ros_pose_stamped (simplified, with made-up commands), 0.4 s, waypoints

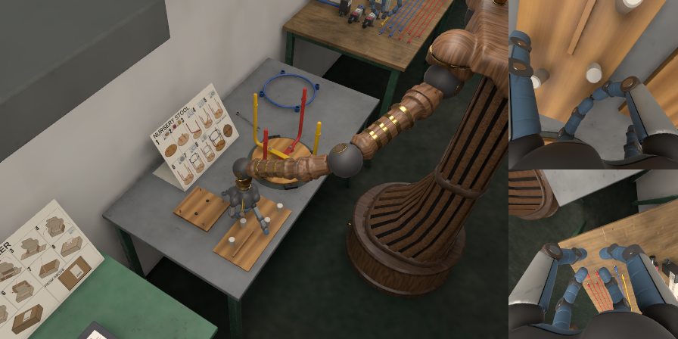R 540 -485 389, 0 0 -100, 43 -90 0, 40, tips 0 -30 179, 30 0 179, 0 30 179, -29 0 178. L 588 702 29, 0 0 -100, 25 97 0, 6, tips 0 12 163, 133 0 168, 0 -13 163, -133 0 168. Base. Camera -42 1617 1579, 35 -55 -75, -84 -54 1
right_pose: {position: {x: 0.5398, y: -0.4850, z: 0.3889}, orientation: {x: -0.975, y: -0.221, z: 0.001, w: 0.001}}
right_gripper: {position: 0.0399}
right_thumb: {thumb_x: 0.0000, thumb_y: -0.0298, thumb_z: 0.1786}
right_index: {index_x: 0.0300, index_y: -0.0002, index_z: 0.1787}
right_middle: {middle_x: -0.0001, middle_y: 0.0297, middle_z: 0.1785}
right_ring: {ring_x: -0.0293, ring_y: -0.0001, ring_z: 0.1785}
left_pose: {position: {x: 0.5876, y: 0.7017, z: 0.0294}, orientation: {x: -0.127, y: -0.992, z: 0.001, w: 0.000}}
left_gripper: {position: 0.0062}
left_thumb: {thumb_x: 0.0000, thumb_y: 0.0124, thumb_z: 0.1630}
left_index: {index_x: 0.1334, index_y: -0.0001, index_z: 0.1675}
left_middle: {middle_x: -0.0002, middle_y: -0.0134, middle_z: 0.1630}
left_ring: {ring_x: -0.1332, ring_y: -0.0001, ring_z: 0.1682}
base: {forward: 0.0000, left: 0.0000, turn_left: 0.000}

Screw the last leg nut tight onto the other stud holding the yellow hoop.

right_pose: {position: {x: 0.5393, y: -0.4852, z: 0.3890}, orientation: {x: -0.974, y: -0.227, z: 0.003, w: 0.001}}
right_gripper: {position: 0.0400}
right_index: {index_x: 0.0301, index_y: -0.0002, index_z: 0.1787}
right_middle: {middle_x: -0.0004, middle_y: 0.0288, middle_z: 0.1783}
right_ring: {ring_x: -0.0294, ring_y: -0.0001, ring_z: 0.1784}
left_pose: {position: {x: 0.5733, y: 0.6686, z: 0.1094}, orientation: {x: -0.070, y: -0.998, z: 0.002, w: 0.002}}
left_gripper: {position: 0.0000}
left_thumb: {thumb_x: 0.0000, thumb_y: 0.0098, thumb_z: 0.1610}
left_index: {index_x: 0.1212, index_y: -0.0001, index_z: 0.1740}
left_middle: {middle_x: -0.0004, middle_y: -0.0080, middle_z: 0.1593}
left_ring: {ring_x: -0.1325, ring_y: -0.0001, ring_z: 0.1685}
base: {forward: 0.0000, left: -0.0007, turn_left: 0.000}
